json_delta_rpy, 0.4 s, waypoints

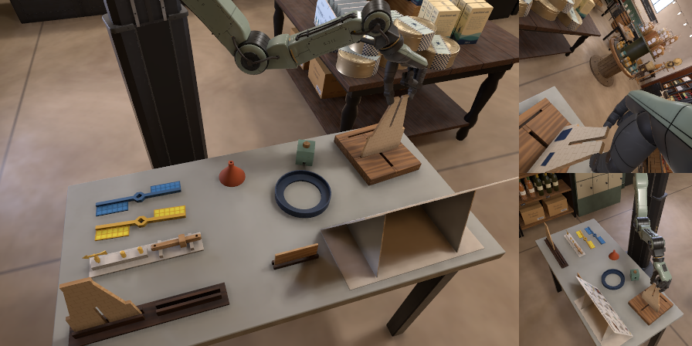R 539 538 258, 33 -9 -94, 16 99 -4, 32, tips 20 20 149, 20 89 150, 8 54 76, -14 51 67. Camera 1079 -274 876, -58 35 -74, 51 86 0

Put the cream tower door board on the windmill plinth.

{"arm": {"position": {"x": -1.6, "y": -8.0, "z": -8.7}, "rotation": {"roll": 1.8, "pitch": -0.4, "yaw": 0.0}, "grip": 0.15, "thumb": {"thumb_x": 1.5, "thumb_y": 21.2, "thumb_z": -3.4}, "index": {"index_x": 2.5, "index_y": -20.7, "index_z": -4.2}, "middle": {"middle_x": 0.0, "middle_y": -0.8, "middle_z": -0.2}, "ring": {"ring_x": 0.5, "ring_y": -0.4, "ring_z": 0.2}}}
